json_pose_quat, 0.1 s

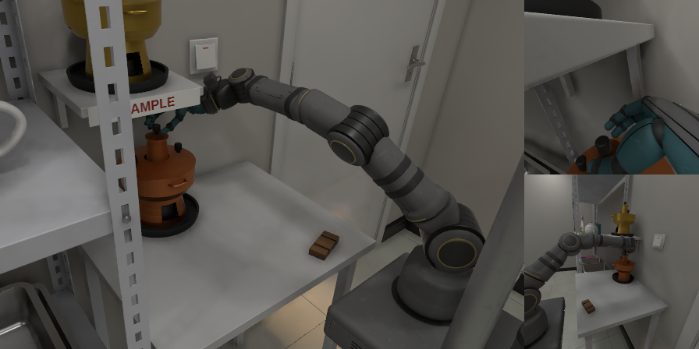R 635 290 1040, -10 83 -55, 99 12 2, 40, tips 12 12 105, 18 65 106, 4 64 105. Base. Camera -160 712 1427, 63 -60 -49, -66 -75 7
{"arm": {"position": [0.635, 0.290, 1.040], "rotation": [0.351, -0.580, -0.663, -0.319], "gripper": 0.040, "thumb": [0.012, 0.012, 0.105], "index": [0.018, 0.065, 0.106], "middle": [0.004, 0.064, 0.105]}, "base": [0.000, 0.000, 0.000]}

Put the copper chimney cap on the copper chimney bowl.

{"arm": {"gripper": 0.044, "thumb": [0.012, 0.011, 0.105], "index": [0.018, 0.067, 0.105], "middle": [0.004, 0.068, 0.105]}}
